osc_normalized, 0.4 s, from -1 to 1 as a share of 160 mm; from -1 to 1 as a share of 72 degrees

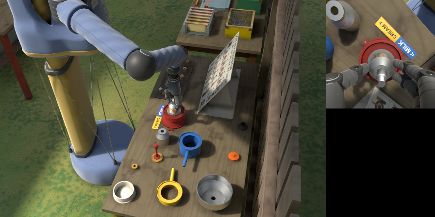R 574 -262 121, 0 -1 -100, -49 87 0, 51, tips 0 -37 176, 15 36 178, -15 36 178. Base. Camera 698 -1681 1507, -9 70 -71, 100 9 -4

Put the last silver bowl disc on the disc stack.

[0.003, -0.003, 0.013, 0.000, 0.000, 0.000, 0.27, 0.000, -0.112, 0.025, 0.000, 0.099, 0.018, 0.000, 0.092, 0.017, 0.000, 0.000, 0.000]
